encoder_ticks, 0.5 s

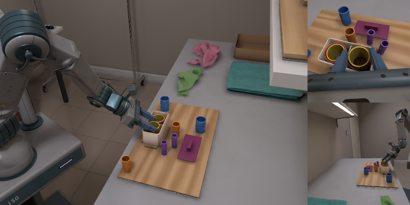R joints -18 32 51 137 -135 47 -41, 347 415 96, 58 53 -62, 67 -74 0, 48. Torso joints 480. Camera 877 -156 761, -55 60 -59, 76 65 -4
1843,2410,2624,3611,514,2585,1576,48,480

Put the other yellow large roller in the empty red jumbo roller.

1844,2405,2625,3610,519,2579,1573,63,480
